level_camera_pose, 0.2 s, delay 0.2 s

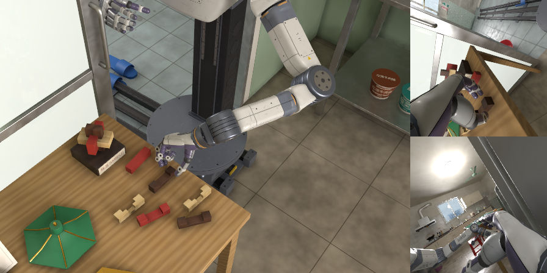R -150 809 1118, 94 15 -31, -23 -39 -89, 96, tips 15 -12 123, 21 106 124, 4 106 125, -13 107 122, -28 104 102. L -48 1054 766, -31 87 -39, 77 0 -64, 36, tips 15 -21 125, 24 -72 126, 6 -73 125, -10 -40 66, -21 -39 60. Camera 1089, 3 77 64, 100 -5 0
R463702529594515469477461411096t500500500i500500500m500500500r500500500l500500500 L488764441469587461577500436036t500500500i500500500m500500500r500500500l500500500

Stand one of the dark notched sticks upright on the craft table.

R462702529 L488767442469587462577500436036
